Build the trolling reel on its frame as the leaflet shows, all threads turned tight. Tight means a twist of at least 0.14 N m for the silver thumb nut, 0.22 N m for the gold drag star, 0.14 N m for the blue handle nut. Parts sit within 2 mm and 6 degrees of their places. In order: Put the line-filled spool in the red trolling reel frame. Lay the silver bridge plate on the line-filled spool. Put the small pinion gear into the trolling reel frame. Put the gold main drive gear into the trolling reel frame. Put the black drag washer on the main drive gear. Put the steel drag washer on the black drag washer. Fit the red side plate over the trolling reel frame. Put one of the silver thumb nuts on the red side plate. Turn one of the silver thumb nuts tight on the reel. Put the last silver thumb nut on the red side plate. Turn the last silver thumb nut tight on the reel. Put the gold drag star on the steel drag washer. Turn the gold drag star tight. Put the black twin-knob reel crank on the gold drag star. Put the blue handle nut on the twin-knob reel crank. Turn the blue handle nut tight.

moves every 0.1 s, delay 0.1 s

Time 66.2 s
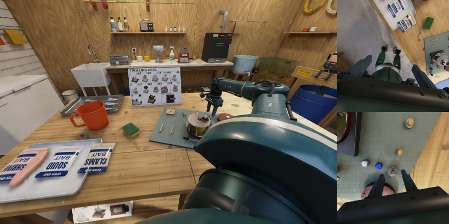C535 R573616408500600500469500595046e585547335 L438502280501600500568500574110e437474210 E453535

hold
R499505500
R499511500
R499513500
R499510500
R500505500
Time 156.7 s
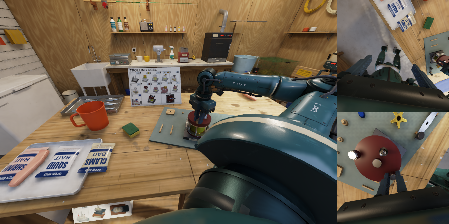C535 R538592358499600500553500415018e601537317 L438502280501600500568500574110e437474210 E453535

R500500500500505499500
R500500500500505500500
R500500500500505500500
R500500500500505500500
R500500500500505500500
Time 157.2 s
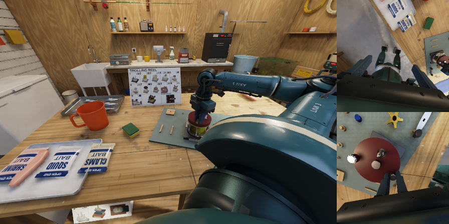C535 R538592358500600500545500411018e600537317 L438502280500600500568500574110e437474210 E453535

R500500500500500500500
hold
hold
hold
hold
R500500500500499500512
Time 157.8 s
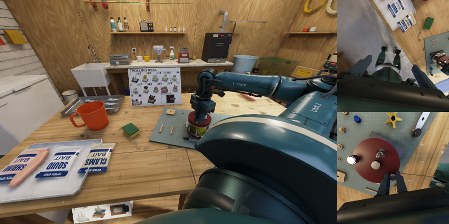C535 R538592358500600500544500410018e601537317 L438502280501600499568500574110e437474210 E453535

hold
hold
hold
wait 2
R500491500
R502481501500497500538
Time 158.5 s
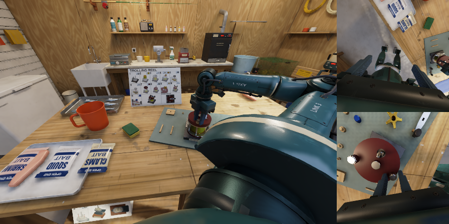C535 R538592358500600500545500411030e601537317 L438502280501600499568500574110e437474210 E453535

R510474503500482500500
R520474504500465500500
R531481507500456500500e510499483
R538489508500454500500e512501479
R541496509500453500500e511501479
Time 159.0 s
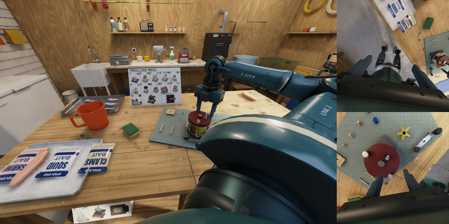C535 R548580361500600500583500444065e604537310 L438502280501600500568500574110e437474210 E453535

R541500509500453500500e510499479
R541504509500453500500e508501482
R540509509500452500500e507501483
R534519508500452500500e506503486
R527528506500453500500e504503490
